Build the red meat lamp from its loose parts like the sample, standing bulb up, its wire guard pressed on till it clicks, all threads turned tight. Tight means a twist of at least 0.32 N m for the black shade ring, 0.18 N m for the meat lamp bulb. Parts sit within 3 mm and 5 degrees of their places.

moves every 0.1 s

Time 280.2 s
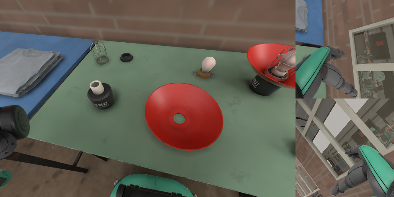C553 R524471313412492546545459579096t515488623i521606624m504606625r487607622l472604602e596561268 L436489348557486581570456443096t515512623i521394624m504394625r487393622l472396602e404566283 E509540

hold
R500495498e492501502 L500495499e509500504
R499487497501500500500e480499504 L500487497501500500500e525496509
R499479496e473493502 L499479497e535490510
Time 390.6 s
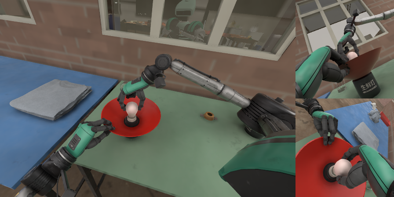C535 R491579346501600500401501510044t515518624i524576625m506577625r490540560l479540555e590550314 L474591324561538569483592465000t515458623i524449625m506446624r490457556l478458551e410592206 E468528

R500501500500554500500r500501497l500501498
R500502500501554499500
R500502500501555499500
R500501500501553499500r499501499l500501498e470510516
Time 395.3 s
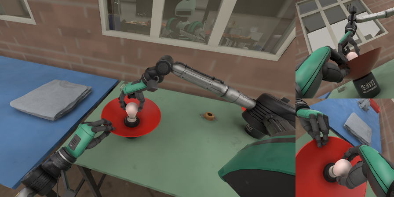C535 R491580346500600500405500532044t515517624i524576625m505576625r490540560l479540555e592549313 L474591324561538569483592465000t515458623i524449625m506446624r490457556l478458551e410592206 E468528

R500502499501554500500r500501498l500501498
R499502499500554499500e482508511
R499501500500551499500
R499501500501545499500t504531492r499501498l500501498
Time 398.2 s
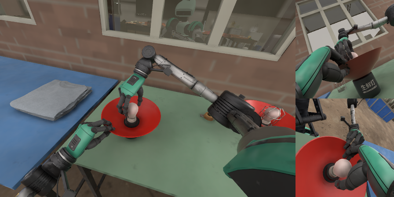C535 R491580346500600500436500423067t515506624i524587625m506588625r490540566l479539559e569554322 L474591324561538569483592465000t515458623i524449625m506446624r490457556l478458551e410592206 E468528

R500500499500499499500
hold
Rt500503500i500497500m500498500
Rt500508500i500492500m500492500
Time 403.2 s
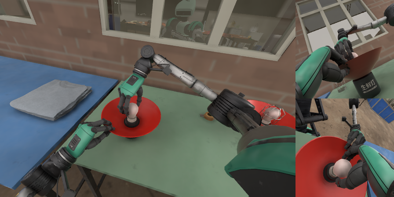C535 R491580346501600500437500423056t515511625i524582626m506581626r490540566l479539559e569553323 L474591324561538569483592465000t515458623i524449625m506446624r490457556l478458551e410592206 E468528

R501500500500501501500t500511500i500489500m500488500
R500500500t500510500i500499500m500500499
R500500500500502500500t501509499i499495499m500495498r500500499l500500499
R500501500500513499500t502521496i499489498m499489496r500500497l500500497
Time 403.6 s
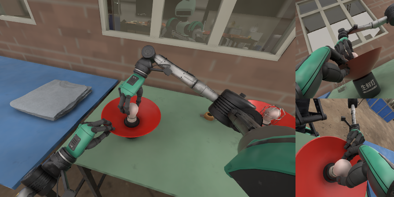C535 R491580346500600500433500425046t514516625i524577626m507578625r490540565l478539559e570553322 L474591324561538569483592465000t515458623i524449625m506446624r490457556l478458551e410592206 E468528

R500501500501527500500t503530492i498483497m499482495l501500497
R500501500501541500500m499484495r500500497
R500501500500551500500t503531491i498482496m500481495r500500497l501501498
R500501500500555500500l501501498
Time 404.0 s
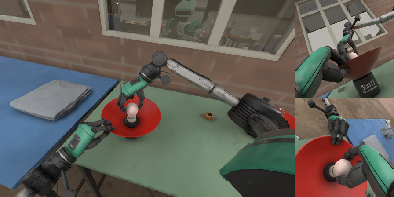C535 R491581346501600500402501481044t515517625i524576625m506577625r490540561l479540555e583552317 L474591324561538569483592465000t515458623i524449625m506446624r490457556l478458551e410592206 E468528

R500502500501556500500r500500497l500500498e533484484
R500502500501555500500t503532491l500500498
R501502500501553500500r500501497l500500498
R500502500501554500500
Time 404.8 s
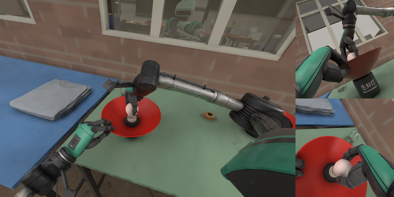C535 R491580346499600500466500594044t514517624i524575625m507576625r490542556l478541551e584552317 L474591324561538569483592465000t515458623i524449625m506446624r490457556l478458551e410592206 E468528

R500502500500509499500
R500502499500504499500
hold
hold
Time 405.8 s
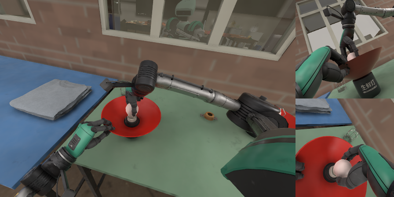C535 R491580346500600500464500593049t515514624i524578626m507578626r490542556l478541551e584552317 L474591324562538569483592465000t515458623i524449625m506446624r490457556l478458551e410592206 E468528

R501498500499460500500t500495500i500505500m500505500r500500501l501500501e527485487
R501499500499449500500t500490500i500509500m500509500r500499504l501500503
R501499500500446501500t500492500i500508500l501499503
R500499501500447502500t500496500i500504500m500504500r500499506l501499505
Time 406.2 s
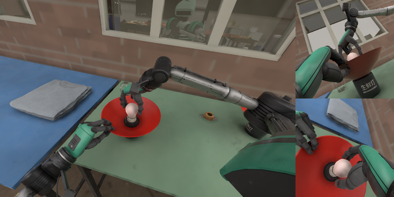C535 R491580345502600500413501549065t514506625i524586626m507587626r490541560l478540554e592547313 L474591324561538569483592465000t515458623i524449625m506446624r490457556l478458551e410592206 E468528

R500499502499447501500l500499503
R500499501499446501500t501501500r500500504l500500503
R500499501499444501500r500500502l500500502
R500500500499443501500r500500502
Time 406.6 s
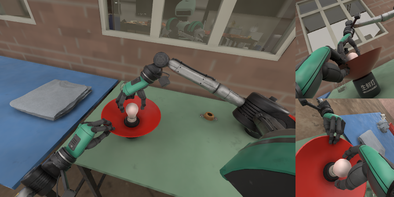C535 R492580346501600501404501471066t515506625i524587626m507588626r490540565l478540558e584551317 L474591324561538569483592465000t515458623i524449625m506446624r490457556l478458551e410592206 E468528

R499500500499451501500l500500501
R499501499499463500500l500500501e467501512
R500501499500478499500
R500499500500491500500
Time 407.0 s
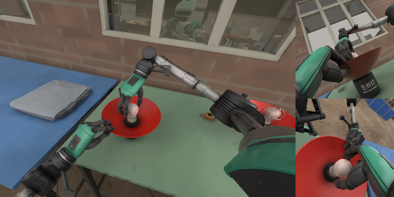C535 R491581346500600500433500425066t515506625i524587626m507588626r490540566l478540559e571553322 L474591324561538569483592465000t515458623i524449625m506446624r490457556l478458551e410592206 E468528

hold
hold
R500500499500500499500m500499500
Rt500506500i500494500m500493500
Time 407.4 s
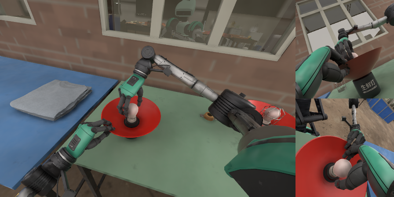C535 R491581346500600500436500423066t515506625i524587626m507587626r490540566l478539559e570553322 L474591324561538569483592465000t515458623i524449625m506446624r490457556l478458551e410592206 E468528

Rt500511500i500489500m500488500
R500499500t500511500i500489500m500488500
Rt500510500i500488500m500488500
Rt500499500i500499500m500498499
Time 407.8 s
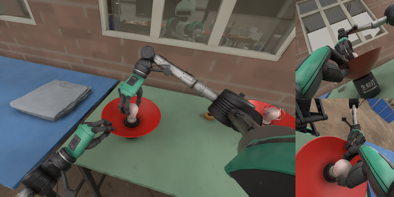C535 R491581346500600500437500423046t515515625i524576626m507577627r490540566l478540559e570553323 L474591324561538569483592465000t515458623i524449625m506446624r490457556l478458551e410592206 E468528

Rt500510498i499495498m500494497r500500499l501500499
Rt501523495i498490498m499489496r500500497l501500498
Rt502531492i498485497m499484495l501500497
Rr500500497
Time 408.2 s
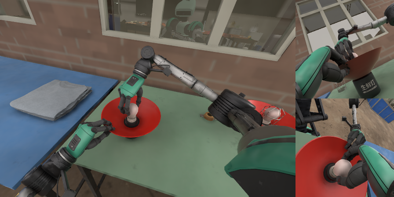C535 R491581346501600500437500423044t515517624i524576625m506577625r490540563l479540557e570553322 L474591324561538569483592465000t515458623i524449625m506446624r490457556l478458551e410592206 E468528

Rt502531492i498482497m500481495r500500497l500500498
Rr500500497l500500498
Ri498483496r500500497l500501498
hold
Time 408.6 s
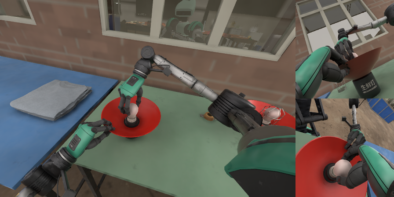C535 R491581346500600500437500423044t515517624i524575626m506576626r490540560l479540554e570553322 L474591324561538569483592465000t515458623i524449625m506446624r490457556l478458551e410592206 E468528

R500499500500502500500t502528493i499486497m499484495r500501497l500501498
R500499501500509500500t502526494i499487497m499485495l500501498
R500500501500516500500t502529493i498485497m500484495l500501498
R501500500500519500500t503532491i498484496m500482494r500501499
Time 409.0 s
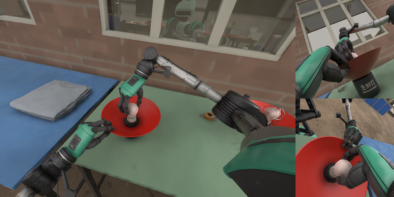C535 R491581346500600500425500434044t515517624i524575625m506576626r490541557l478542552e573554321 L474591324561538569483592465000t515458623i524449625m506446624r490457556l478458551e410592206 E468528

R500500500500519500500
R500500500500520500500r500501499
R500500500501520500500r499501499
R500500500501520500500
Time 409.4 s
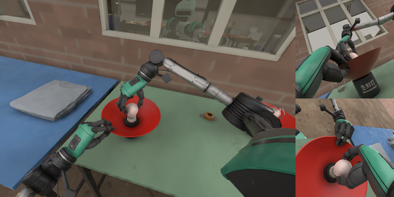C535 R491581346500600500409501458044t514517624i525574625m507576626r490542556l478542551e580553319 L474591324561538569483592465000t515458623i524449625m506446624r490457556l478458551e410592206 E468528

R500500500500520500500
R500500500500520500500
R500500500500519500500
R500500501500515500500t508532491i497485497r500501500
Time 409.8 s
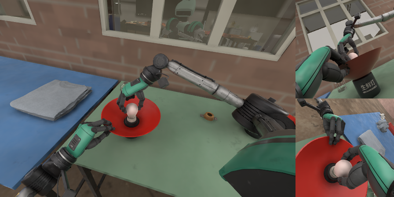C535 R491581346500600500401500485043t511517624i525574625m507576626r490542556l478542551e586552316 L474591324561538569483592465000t515458623i524449625m506446624r490457556l478458551e410592206 E468528

R500500501500510500500
R500500501500508500500t510532491
R501500501501508500500e506494498
R501500501501507500500
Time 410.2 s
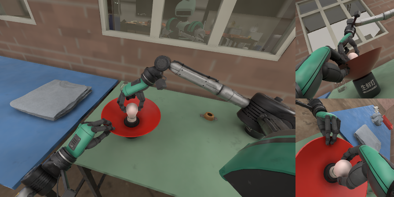C535 R491581346500600500400500495043t512517624i525574625m507576626r490543556l478542551e589550315 L474591324561538569483592465000t515458623i524449625m506446624r490457556l478458551e410592206 E468528

R500500501500507500500t510532491
R500500500500499500500 L500499500
Rt512533491m498482494
hold
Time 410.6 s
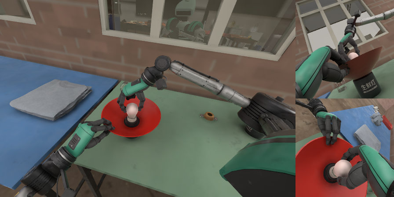C535 R491581346500600500400500495044t513516624i525574625m507576625r490543556l478542551e589550314 L474591325561538569483592465000t515458623i524449625m506446624r490457556l478458551e410592206 E468528

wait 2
R500499500t507521496i498491498m499489497
R500499500500501500500t501504500i500498500m500498500
R500498500t500499500i500501500m500501500
R500497500t500499500i500502500m500501500
R500495500t500499500i500502500m500502500
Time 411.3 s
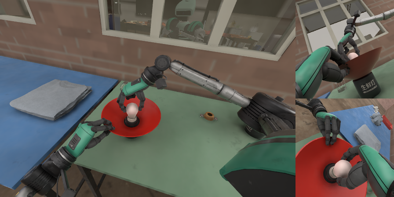C535 R491580346500600500400500495048t513514624i525576625m507578626r490543556l478542551e589549315 L474591324562538569483592465000t515458623i524449625m506446624r490457556l478458551e410592206 E468528

R500492500t500498500i500502500m500502500
R500486500t501494500i499507500m500507500r500499502l500499502
R500481500499501500500t502490500i499512500m500511500r501497504l501498503
R500476503498504502500t502491500i499512500m499510500r500498506l501497504
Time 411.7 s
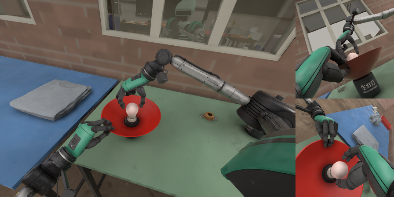C535 R491575346500600500400500496061t514508624i524583626m507585626r490541558l478541553e588548315 L474591324561538569483592465000t515458623i524449625m506446624r490457556l478458551e410592206 E468528

R500474507496507503500r500499503l501499504
R501475514493510505500m500502499r500500502l500500503
R501477521491514507500r500500502l500500503
R501482531489518509500
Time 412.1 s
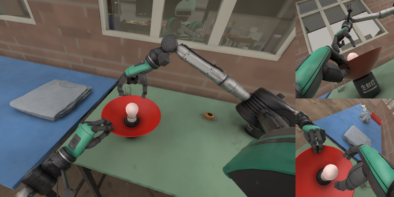C535 R491564351492599491401493512073t515502624i524591626m507591625r490540563l478539557e587547316 L474591324561538569483592465000t515458623i524449625m506446624r490457556l478458551e410592206 E468528

R501488538487521510500t500501500r500500502
R501494545486522510500r500500502l500500501
R501499549486522511500r500500502
R501505552487522511500e488504506
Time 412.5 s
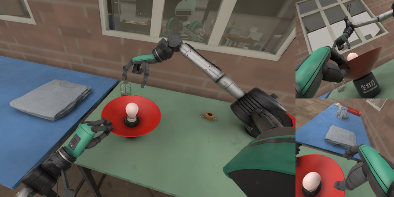C535 R491560367474594477410485541073t515503624i524591626m507591625r490540565l478539559e584549318 L474591324561538569483592465000t515458623i524449625m506446624r490457556l478458551e410592206 E468528

R501511554487521510500e484505507
R501517553487521510500e481508507
R501523551487522510500e480510506
R501529549488522509500e479511505
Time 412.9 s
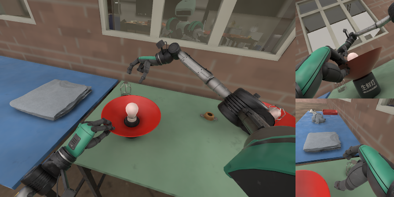C535 R490566393448580470434484573072t515503624i524591626m507591625r490540566l478539559e575552321 L474591324561538569483592465000t515458623i524449625m506446624r490457556l478458551e410592206 E468528

R501535545488521509500e477512504
R501539539488521509500e479513502
R501540533489520509500
R501537524490518508500 L500500499
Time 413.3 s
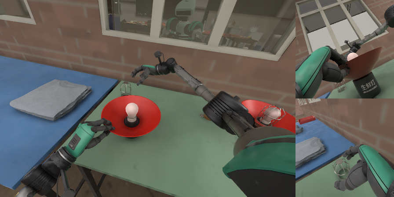C535 R490582411429566475460493592072t515503624i524591625m507591625r490540566l478539559e565557323 L474591324561538569483592465000t515458623i524449625m506446624r490457556l478458551e410592206 E468528

R500532517492515506500
R500523511494511504500
R500515506496507503500
R501508502
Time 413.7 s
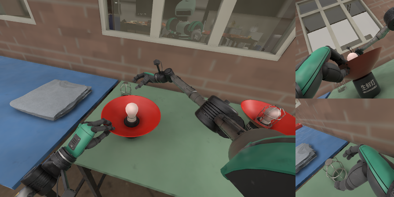C535 R490592416421558481477500597072t515503624i524591626m507591625r490540566l478539559e561561322 L474591324561538569483592465000t515458623i524449625m506446624r490457556l478458551e410592206 E468528

hold
hold
hold
Rt500498500i500502500m499501500r500500501
Rt500494500i499507500m499505500r500498512l501499504
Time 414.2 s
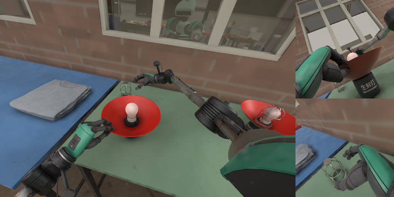C535 R490593416420558481477500597074t515502624i524592626m506591625r490540567l478539559e561561322 L474591324561538569483592465000t515458623i524449625m506446624r490457556l478458551e410592206 E468528

Rt500489500i498509501m498510501r498512541l501501526
Rt500487499i498512499m498513501r497546553l497524546
Rm498510500r497564539l492559538
Ri499504499r499552513l493561515
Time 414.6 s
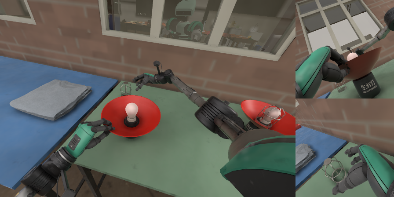C535 R490593416420558481477500597096t515489623i522605624m504605626r487591624l473579609e561561322 L474591324561538569483592465000t515458623i524449625m506446624r490457556l478458551e410592206 E468528

Rm500502499r501522500l496536497
Rr501509498l500512495
R499500500t500501501i500498501m500498500r500502499l500504498
R495501500m500498500l501502499
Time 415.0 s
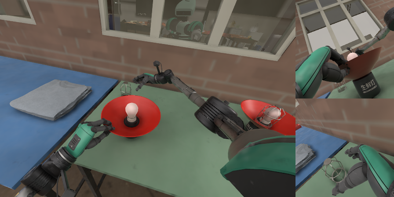C535 R490593416420558481477500597096t515488623i521604625m504605625r488605622l472602603e560561322 L474591324561538569483592465000t515458623i524449625m506446624r490457556l478458551e410592206 E468528

R490503500l500501500
R484505500
R479508500
R478510499
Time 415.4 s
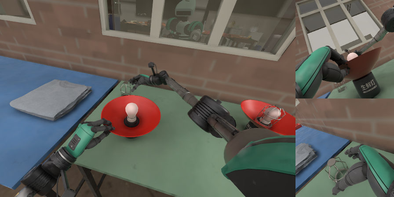C535 R483595417420558481477500597096t515489623i521604625m504604625r487605622l472602604e555561323 L474591324561538569483592465000t515458623i524449625m506446624r490457556l478458551e410592206 E468528

R479511498
R481511497l500501499
R484510497
R489508498
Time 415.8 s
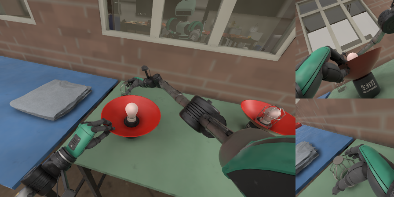C535 R474600415420557481477500597096t515489623i521604625m504604625r487605622l473600605e548562323 L474591324561538569483592465000t515458623i524449625m506446624r490457556l478458551e410592206 E468528

R493505498
R496502499
hold
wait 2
Rt500507501i500493500m500494500r500494500l500494503
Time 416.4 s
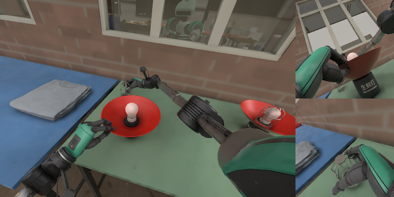C535 R473601415420558481477500597096t515489623i521604625m504604625r487605622l473600605e546562322 L474591324561538569483592465000t515458623i524449625m506446624r490457556l478458551e410592206 E468528

Rt500513501i500488500m500488500r500489500l500489504
Rt500513501i500488500m500488500r500488500l500489504
Rt500501501i500489500m500488500r500488500l500490502
Rt500491498i500487500m500488500r500488500
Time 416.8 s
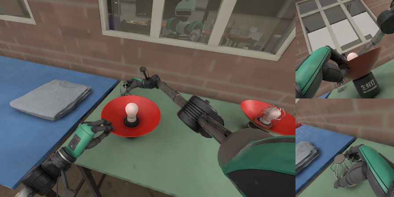C535 R473601415420558481477500597073t515502626i521589625m504591625r487591622l473587609e546562322 L474591324561538569483592465000t515458623i524449625m506446624r490457556l478458551e410592206 E468528

Ri500488500m500502500r500488500l500496500
Rt500504501i499500500m500501500r500497500l500502500
Rt500515502i500501500m500501500
Ri499500500m500496500r500502500l500501500
